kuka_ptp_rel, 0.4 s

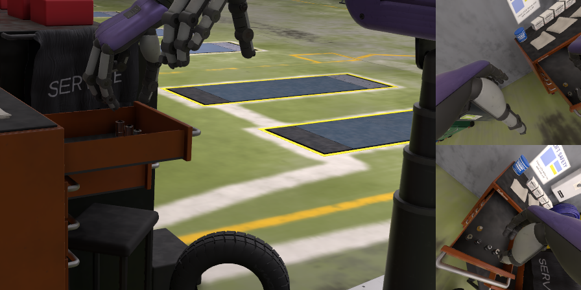R joints 51 60 -47 131 40 -101 61, 637 -457 298, -10 -17 -98, 98 -20 -7, 58, tips 26 33 218, 41 115 220, 11 118 219, -17 70 116, -37 68 104. L joints 100 5 -84 106 59 -101 96, 651 -123 463, 0 0 -100, -100 0 0, 168, tips 26 18 216, 37 -182 218, 7 -183 219, -22 -184 213, -49 -181 180. Torso joints 377. Camera 1555 998 693, -62 -74 -28, -78 63 5

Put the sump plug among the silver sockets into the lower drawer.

R: PTP_REL {A1 1.53, A2 -6.30, A3 -2.90, A4 -2.71, A5 -3.93, A6 -4.62, A7 1.42}
R: GRIP(30.7)
R: SET_thumb({thumb_x 0.2, thumb_y 14.6, thumb_z 0.1})
R: SET_index({index_x 0.1, index_y -4.3, index_z 0.1})
R: SET_middle({middle_x 0.8, middle_y -8.2, middle_z 0.1})
